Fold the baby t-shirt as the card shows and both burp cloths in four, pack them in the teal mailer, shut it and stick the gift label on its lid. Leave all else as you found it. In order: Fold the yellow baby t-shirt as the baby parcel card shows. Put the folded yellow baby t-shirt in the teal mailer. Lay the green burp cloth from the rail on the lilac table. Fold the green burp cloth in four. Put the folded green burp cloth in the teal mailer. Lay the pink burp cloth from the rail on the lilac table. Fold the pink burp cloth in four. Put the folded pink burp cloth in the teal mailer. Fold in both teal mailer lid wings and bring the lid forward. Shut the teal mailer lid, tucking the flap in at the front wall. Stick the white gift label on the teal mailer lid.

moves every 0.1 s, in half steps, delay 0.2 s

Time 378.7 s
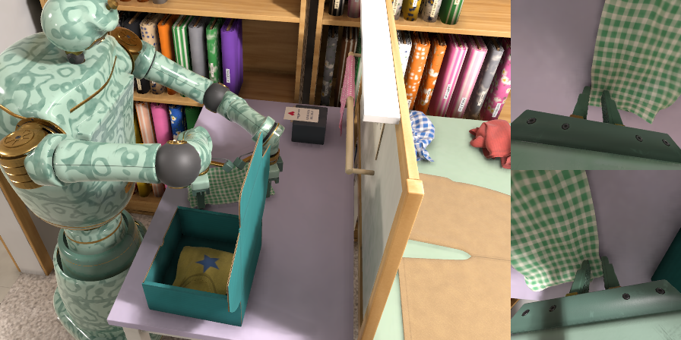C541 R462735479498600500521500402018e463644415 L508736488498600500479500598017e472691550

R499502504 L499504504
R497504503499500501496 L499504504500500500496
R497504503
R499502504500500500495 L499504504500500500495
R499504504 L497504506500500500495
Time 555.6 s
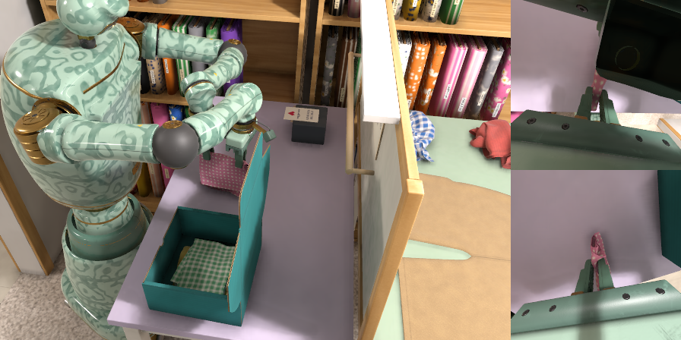C541 R491704489495600505461502408011e461637423 L469705497507600499461501408014e485662567

R506452500506516497500 L507452510506516497500e504456499
R501456499506516497500 L506456508507516496500e503458497
R499460496506520497500 L501460504507520496500
R494460492504524496500 L499460501507522496500
R490464487506526494500 L497462500506524497500
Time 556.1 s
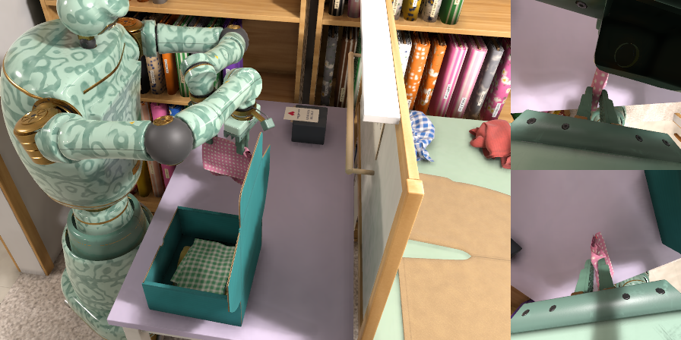C541 R492692489498599510448508415010e459632419 L471693500510599503448508415014e486651567

R487464484506526494500 L499464499506526494500
R483466480507526496500 L499466499506528494500
R482468479506526497500 L499468499506528494500
R482472479504528496500 L499472499507528496500
R482474479504526496500 L497476497507526496500
